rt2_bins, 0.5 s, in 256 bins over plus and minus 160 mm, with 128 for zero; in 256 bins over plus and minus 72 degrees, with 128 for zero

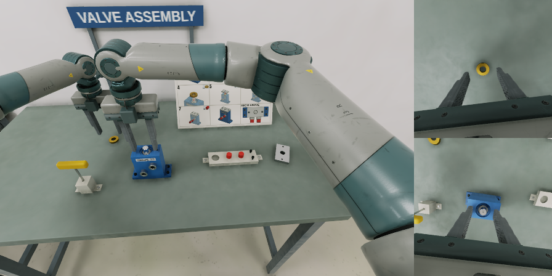R 565 141 137, 0 0 -100, -3 -100 0, 52. L 747 316 56, 0 0 -100, -2 -100 0, 68. Camera 139 -6 558, 72 -7 -69, -10 -99 0

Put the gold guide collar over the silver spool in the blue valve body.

0 134 53 134 128 128 120 96 129 127 103 128 128 128 120
